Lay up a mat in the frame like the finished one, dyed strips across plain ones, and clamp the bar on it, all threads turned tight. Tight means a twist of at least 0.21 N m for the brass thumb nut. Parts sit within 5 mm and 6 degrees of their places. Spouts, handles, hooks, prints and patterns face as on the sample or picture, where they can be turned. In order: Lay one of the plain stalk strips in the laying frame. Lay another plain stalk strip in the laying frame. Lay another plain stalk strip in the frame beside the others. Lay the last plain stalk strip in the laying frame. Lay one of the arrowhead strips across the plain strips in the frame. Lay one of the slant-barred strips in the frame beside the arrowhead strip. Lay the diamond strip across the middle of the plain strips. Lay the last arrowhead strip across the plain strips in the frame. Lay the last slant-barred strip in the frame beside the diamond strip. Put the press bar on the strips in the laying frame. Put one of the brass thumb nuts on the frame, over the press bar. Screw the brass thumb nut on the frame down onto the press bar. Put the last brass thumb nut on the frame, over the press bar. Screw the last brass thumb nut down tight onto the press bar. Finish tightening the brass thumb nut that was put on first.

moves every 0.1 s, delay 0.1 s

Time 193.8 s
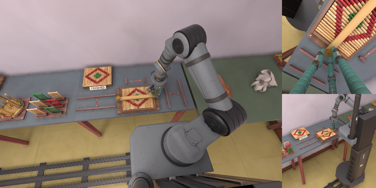C561 R527703366500600500402500521029e540575345 E494561

R500500500500549500500
R500501500500549500500
R500501500500539500507
R500500499500519500500e508509483
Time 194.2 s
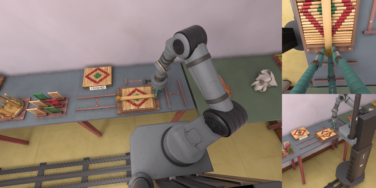C561 R528703366500600500440500580029e540576345 E494561

hold
hold
R500500501500488500500
R500502502500467500500
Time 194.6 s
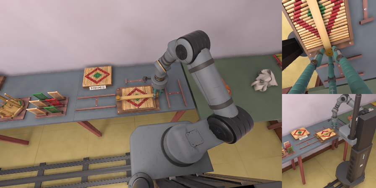C561 R527702366500600500447500584036e542577341 E494561

R500500500500452500500
R500499500500447500500
R500500500500447500500
R500501500500446500500
